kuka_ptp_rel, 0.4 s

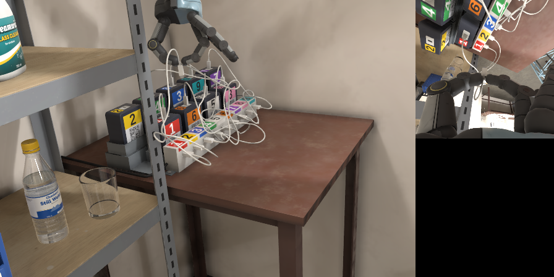R joints -2 60 -25 92 49 57 109, 721 -92 258, -12 35 -93, -94 -34 -1, 4, tips 0 -16 159, 30 126 155, 0 12 160, -30 124 157. Torso joints 821. Base. Camera 191 822 484, 43 -82 -37, -90 -43 -9

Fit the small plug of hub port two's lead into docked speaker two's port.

PTP_REL {A1 0.25, A2 5.44, A3 -0.53, A4 -10.55, A5 6.25, A6 3.03, A7 15.29}
GRIP(0.0)
